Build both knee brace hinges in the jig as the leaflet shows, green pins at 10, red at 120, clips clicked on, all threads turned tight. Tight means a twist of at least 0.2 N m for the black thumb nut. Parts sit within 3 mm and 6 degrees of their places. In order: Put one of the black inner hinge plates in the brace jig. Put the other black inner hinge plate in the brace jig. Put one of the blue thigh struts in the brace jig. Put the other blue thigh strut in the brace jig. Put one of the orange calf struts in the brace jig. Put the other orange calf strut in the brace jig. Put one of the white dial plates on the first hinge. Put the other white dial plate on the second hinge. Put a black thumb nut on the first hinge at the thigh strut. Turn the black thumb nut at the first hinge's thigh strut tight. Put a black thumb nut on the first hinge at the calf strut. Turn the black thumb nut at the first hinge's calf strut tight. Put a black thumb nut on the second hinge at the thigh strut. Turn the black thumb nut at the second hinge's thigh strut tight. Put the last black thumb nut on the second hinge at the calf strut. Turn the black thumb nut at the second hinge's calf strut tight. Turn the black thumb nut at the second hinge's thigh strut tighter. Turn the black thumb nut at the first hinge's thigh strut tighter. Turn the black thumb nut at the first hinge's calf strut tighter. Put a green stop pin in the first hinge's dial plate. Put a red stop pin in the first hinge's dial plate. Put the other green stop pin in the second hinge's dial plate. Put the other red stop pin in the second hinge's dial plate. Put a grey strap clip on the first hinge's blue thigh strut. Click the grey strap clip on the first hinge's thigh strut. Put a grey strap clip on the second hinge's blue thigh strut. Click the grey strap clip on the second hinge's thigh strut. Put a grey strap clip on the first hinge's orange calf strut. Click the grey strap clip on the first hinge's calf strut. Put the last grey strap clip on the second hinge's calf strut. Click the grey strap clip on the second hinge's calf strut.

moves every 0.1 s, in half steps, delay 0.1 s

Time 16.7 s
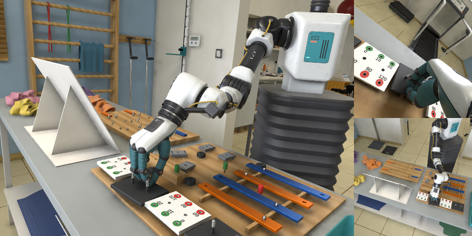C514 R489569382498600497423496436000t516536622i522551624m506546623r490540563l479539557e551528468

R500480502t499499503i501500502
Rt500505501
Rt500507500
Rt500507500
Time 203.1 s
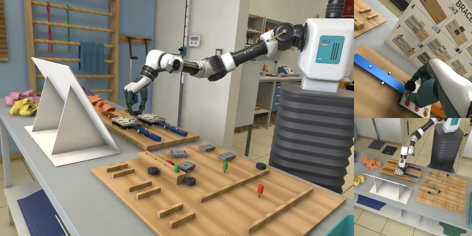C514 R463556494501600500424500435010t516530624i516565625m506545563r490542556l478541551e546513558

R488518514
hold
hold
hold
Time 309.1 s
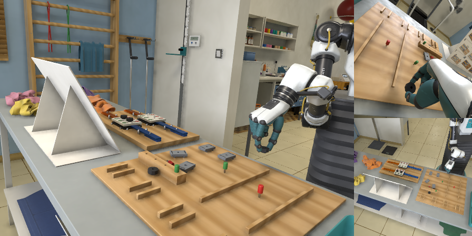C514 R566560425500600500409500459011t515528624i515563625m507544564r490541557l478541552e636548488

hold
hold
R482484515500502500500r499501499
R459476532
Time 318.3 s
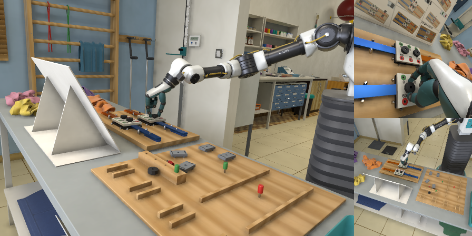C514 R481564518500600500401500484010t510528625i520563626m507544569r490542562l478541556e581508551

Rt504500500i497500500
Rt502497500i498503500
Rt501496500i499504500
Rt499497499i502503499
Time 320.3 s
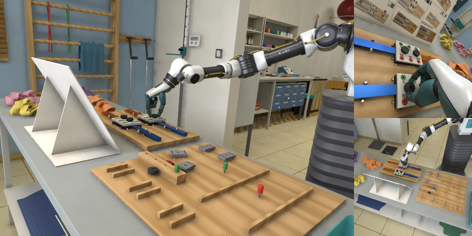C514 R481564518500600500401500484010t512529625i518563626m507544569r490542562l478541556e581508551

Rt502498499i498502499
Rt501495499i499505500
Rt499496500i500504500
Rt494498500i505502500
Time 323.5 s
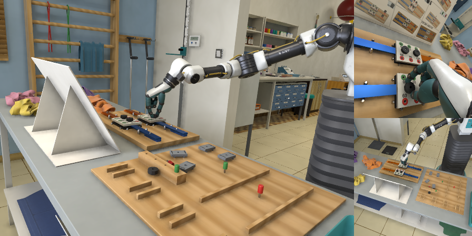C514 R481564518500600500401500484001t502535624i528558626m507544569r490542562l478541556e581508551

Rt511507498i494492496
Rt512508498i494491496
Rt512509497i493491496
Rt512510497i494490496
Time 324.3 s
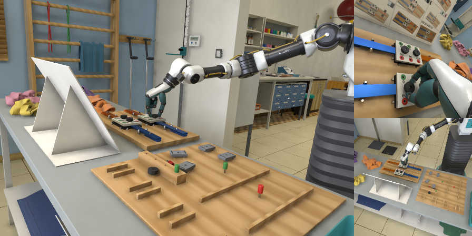C514 R481564518500600500401500484011t513528625i516563626m507544569r490542562l478541556e581508552

Rt501496499i499506500
Rt499496500i501505500
Rt494499500i507502500
Rt488503500i512497500
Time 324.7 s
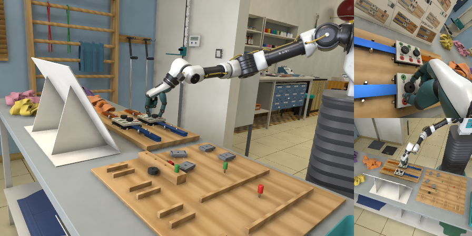C514 R481564518500600500401500484017t514524624i516568626m507544569r490542562l478541556e581508552

Rt486507500i514493500
Rt490508500i508492500
Rt498509500i501491499
Rt507511499i495489497
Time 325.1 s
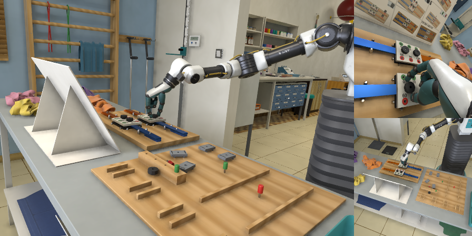C514 R481564518500600500401500484007t499531624i531561626m507544569r490542562l478541556e581508551

Rt510512498i493487496
Rt511507499i494490497
hold
Rt511507499i494491496
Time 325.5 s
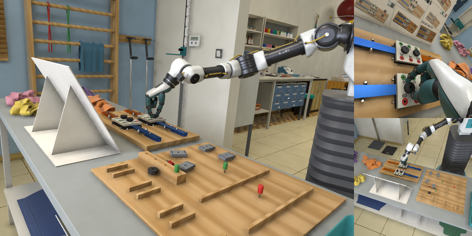C514 R481564518500600500401500484003t502534624i528559626m507544569r490542562l478541556e581508551

Rt512508498i494491496
Rt512508498i493490496
Rt513509497i494490496
Ri495489496
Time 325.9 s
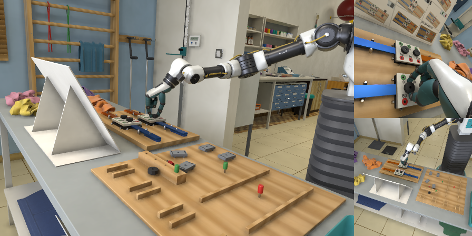C514 R481564518500600500401500484008t506531624i522562626m507544569r490542562l478541556e581508552

Rt511512496i496488496
Rt510513496
Rt504499500i497501500
Rt502496500i499504500
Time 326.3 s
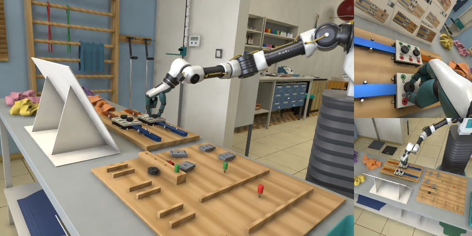C514 R481564518500600500401500484011t513528624i515563626m507544569r490542562l478541556e581508552

Rt501496500i500505500
Rt497497500i505503500
Rt490501500i510499500
Rt486505500i514495500
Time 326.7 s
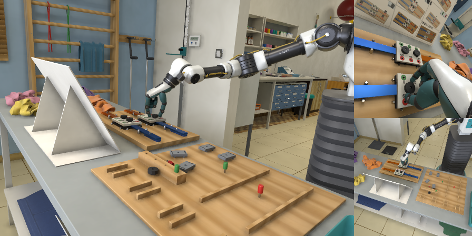C514 R481564518500600500401500484017t512524624i518568626m507544569r490542562l478541556e581508551

Rt488508500i512493500
Rt496509500i505492499
Rt504511499i497490498
Rt510512499i493487497
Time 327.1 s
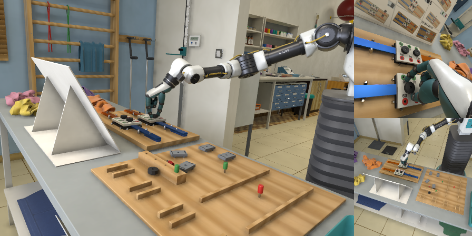C514 R481564518500600500401500484004t500533625i531559626m507544569r490542562l478541556e581508551

Rt511508499i493490497
hold
Rt510507499i494491496
Rt510508498i494491496
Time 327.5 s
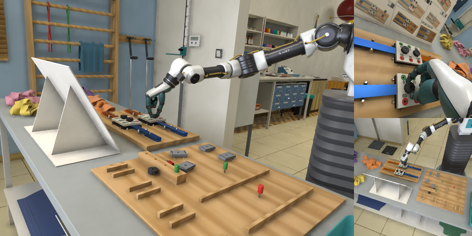C514 R481564518500600500401500484004t503533625i527559626m507544569r490542562l478541556e581508551

Rt511509498i494490496
Rt511510497i494490496
Rt511511497i495489496
Rt510512496i495489496
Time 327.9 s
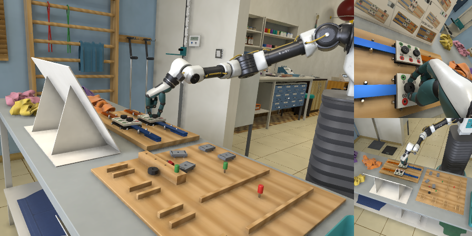C514 R481564518500600500401500484009t509529625i521562626m507544569r490542562l478541556e581508551

Rt509513496
R504496499t503500499i497501499
Rt501497500i499503500
Rt501496499i500505500
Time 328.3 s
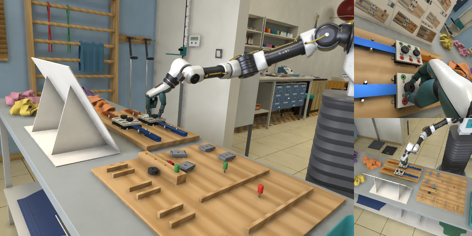C514 R481564518500600500401500484012t514527625i515564626m507544569r490542562l478541556e581508551

Rt498497499i502504500
Rt493500500i508501500
Rt487504500i513497500
Rt486507500i513493500
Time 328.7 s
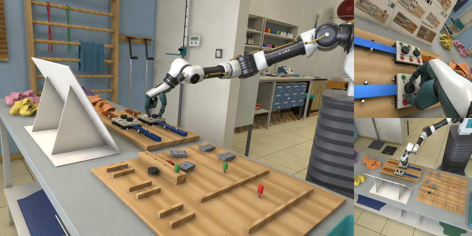C514 R481564518500600500401500484017t510524624i521567626m507544569r490542562l478541556e581508551

Rt491508500i507492500
Rt501510500i500491499
Rt508512499i494488497
Rt510512498i493488496
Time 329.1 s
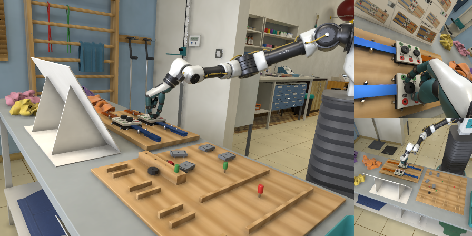C514 R481564518500600500401500484002t501534624i530558626m507544569r490542562l478541556e581508551

Rt510507499i494491497
Rt511506499i495492497
Rt511507499i495492497
Rt511508498i494491496
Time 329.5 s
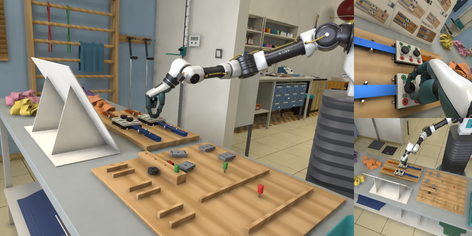C514 R481564518500600500401500484004t503533624i527559626m507544569r490542562l478541556e581508551

Rt512509497i494491496
Rt512510497i494490496
Rt511511496i495489496
Rt510513496
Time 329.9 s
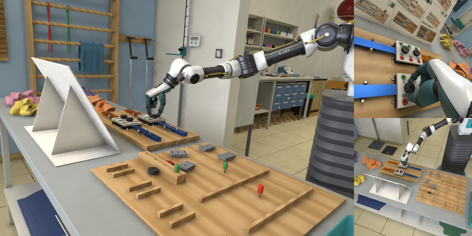C514 R481564518500600500401500484010t509529625i520562626m507544569r490542562l478541556e581508551

Rt509514496i499489496
Rt503499500i498503500
Rt502496500i499506500
Rt500496500i500505500
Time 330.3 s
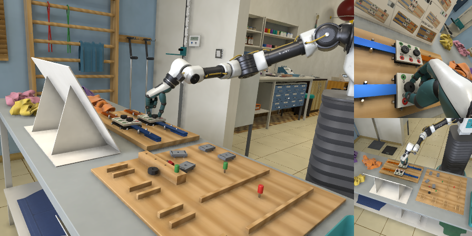C514 R481564518500600500401500484013t514527625i516564626m507544569r490542562l478541556e581508551

Rt495498500i505502500
Rt489502500i511498500
Rt485506500i513494500
Rt489508500i510493500
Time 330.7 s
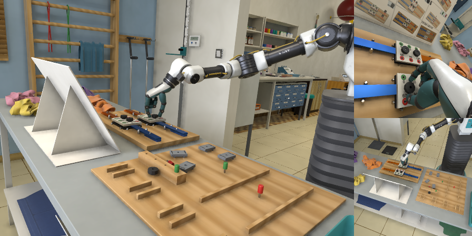C514 R481564518500600500401500484014t504526625i526565626m507544569r490542562l478541556e581508551

Rt497509499i503492499
Rt505511499i496489498
Rt509513499i493487497
Rt510507500i494490498
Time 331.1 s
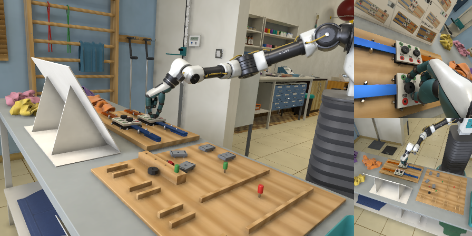C514 R481564518500600500401500484002t501534624i529558626m507544569r490542562l478541556e581508551

Rt510507499i495491497
Rt511507498i495491496
Rt511508498i494491496
Rt512509498i494491496
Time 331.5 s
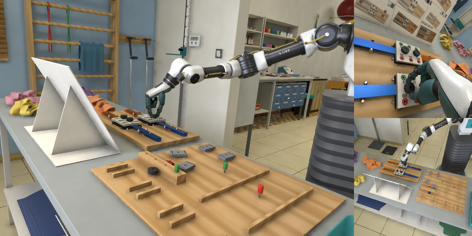C514 R481564518500600500401500484005t504532624i526559626m507544569r490542562l478541556e581508551

Rt512510497i494491496
Rt512511497i495490496
Rt511512496i495489496
Rt510513496
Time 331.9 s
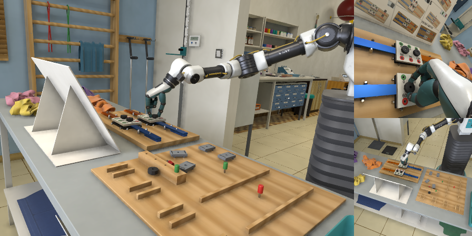C514 R481564518500600500401500484010t510528625i519563626m507544569r490542562l478541556e581508551

Rt504500500i497501500
Rt502497500i499504500
Rt501496500i500505500
Rt498498500i504503500
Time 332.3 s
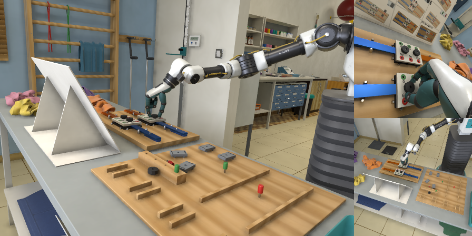C514 R481564518500600500401500484015t514525625i515565626m507544569r490542562l478541556e581508551

Rt491501500i509500500
Rt486505500i513496500
Rt486507500i512493500
Rt494508499i506493499
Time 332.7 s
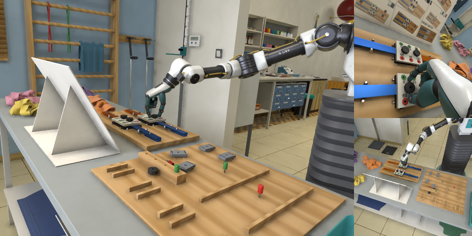C514 R481564518500600500401500484013t503527625i527565626m507544569r490542562l478541556e581508551

Rt503510499i499490498
Rt510512498i494488497
Rt510511499i493488497
Rt511507499i494490497
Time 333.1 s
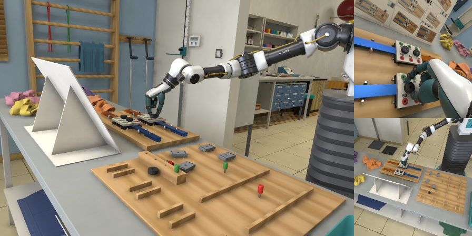C514 R481564518500600500401500484002t501535624i529558626m507544569r490542562l478541556e581508551

Ri494491496
Rt512507498i494491496
Rt512508498i494490496
Rt512509497i494490496
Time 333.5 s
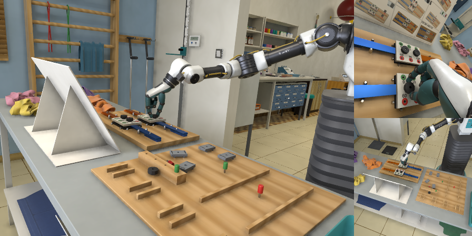C514 R481564518500600500401500484005t504532624i525561626m507544569r490542562l478541556e581508551

Rt512510497i494489496
Rt512511497i495489496
Ri496488496
Rt509513496
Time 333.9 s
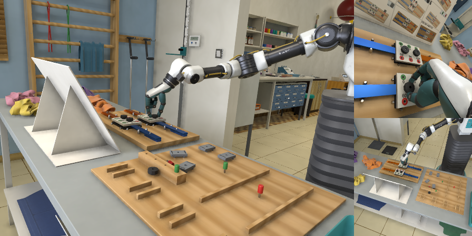C514 R481564518500600500401500484010t511529625i518563626m507544569r490542562l478541556e581508551

Rt504498500i498503500
Rt502495500i499505500
Rt500496500i501505500
Rt494498500i507502500
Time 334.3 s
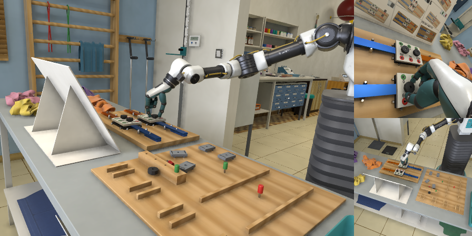C514 R481564518500600500401500484015t514525625i515566626m507544569r490542562l478541556e581508551

Rt488503500i512497500
Rt486507500i514493500
Rt491508500i509492500
Rt499509499i502492499
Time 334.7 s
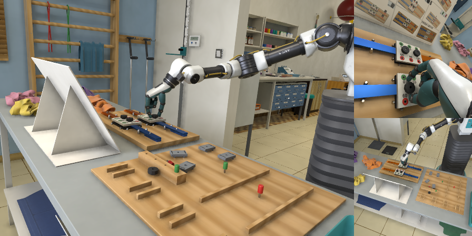C514 R481564518500600500401500484009t500530625i531562626m507544569r490542562l478541556e581508551

Rt507511499i495489497
Rt510512498i493487496
Rt511507500i494490497
Rt511507499i494491497
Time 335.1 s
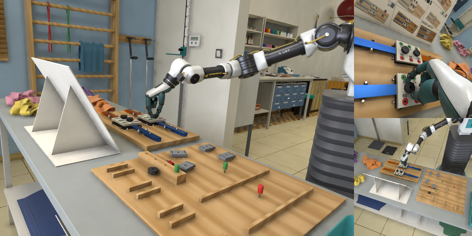C514 R481564518500600500401500484001t502535624i529558626m507544569r490542562l478541556e581508551

Rt511507499i494491497
Rt511508498i494491496
Rt511509497i493490495
Rt511510497i493490496
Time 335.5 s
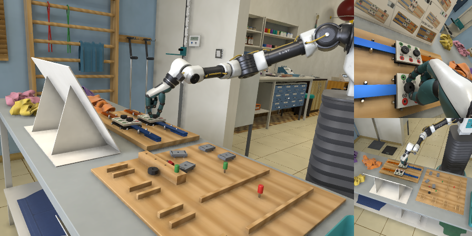C514 R481564518500600500401500484006t506531625i525561626m507544569r490542562l478541556e581508551

Rt511511496i494489496
Rt510512496i496488496
Rt508513496
Rt502499500i498501500
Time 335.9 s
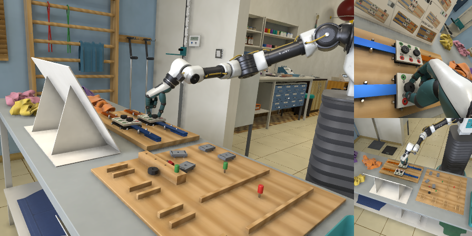C514 R481564518500600500401500484011t515528625i516563626m507544569r490542562l478541556e581508551

Rt500496500i499505500
Ri500505500
Rt496498500i504503500
Rt490501500i510499500
